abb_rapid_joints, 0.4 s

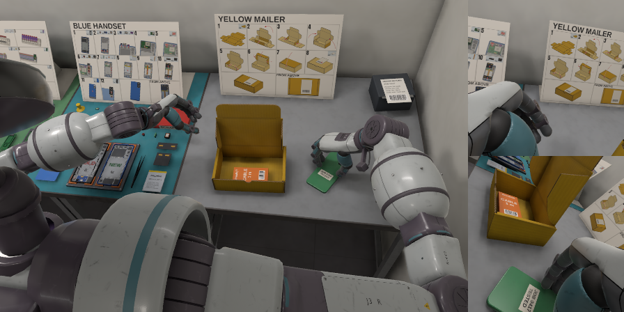R joints 29 62 -15 95 92 -64 -54, 605 -461 26, 0 1 -100, 53 85 1, 49, tips 22 26 153, 30 93 154, 6 97 155. L joints 63 40 -63 120 23 -60 98, 662 -31 133, 11 -63 -77, -98 -18 0, 36, tips 22 -30 153, 30 -86 155, 6 -86 155. Torso joints 496. Base. Camera -84 -364 986, 58 17 -79, 16 -98 -10
T_ROB_R: MoveAbsJ [29.5,61.8,-14.6,95.1,91.5,-63.8,-53.9], vmax, fine, tool0;
T_ROB_R: g_MoveTo 49.1;
T_ROB_R: Set_thumb [21.8,25.6,152.7];
T_ROB_R: Set_index [29.9,93.0,154.4];
T_ROB_R: Set_middle [5.7,97.2,154.5];
T_ROB_L: MoveAbsJ [63.5,40.3,-62.8,119.7,22.6,-59.7,98.2], vmax, fine, tool0;
T_ROB_L: g_MoveTo 35.8;
T_ROB_L: Set_thumb [21.7,-30.1,152.8];
T_ROB_L: Set_index [29.7,-86.4,154.5];
T_ROB_L: Set_middle [5.7,-86.2,154.6];
Set_torso [496.2];
Set_base [0.0,0.0,0.0];

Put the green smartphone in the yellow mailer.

T_ROB_R: MoveAbsJ [29.6,62.0,-14.5,95.2,91.8,-64.2,-53.8], vmax, fine, tool0;
T_ROB_R: g_MoveTo 34.4;
T_ROB_R: Set_thumb [24.6,55.4,144.8];
T_ROB_R: Set_index [29.1,74.9,150.2];
T_ROB_R: Set_middle [5.8,85.1,151.5];
T_ROB_L: g_MoveTo 36.0;
T_ROB_L: Set_thumb [21.8,-30.2,152.8];
T_ROB_L: Set_index [29.7,-87.1,154.2];
T_ROB_L: Set_middle [5.8,-85.9,154.4];
Set_base [0.0,-0.1,0.0];
